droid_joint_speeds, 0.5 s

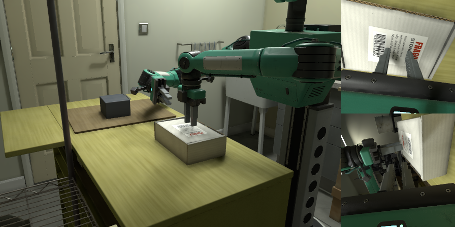R joints 48 49 -48 100 131 -54 -157, 593 -128 140, 5 98 -21, 1 -21 -98, 14. L joints 98 21 -98 92 -83 85 -112, 600 40 105, 0 1 -100, 3 100 1, 31. Torso joints 653. Base. Camera 1158 857 463, -48 -82 -32, -86 51 0

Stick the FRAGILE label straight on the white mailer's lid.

[0.01, 0.10, 0.11, 0.00, 0.07, -0.12, 0.03, 0.87, -0.06, -0.10, -0.02, -0.06, -0.04, -0.04, 0.04, 0.72, 0.000, 0.000, 0.000, 0.000]
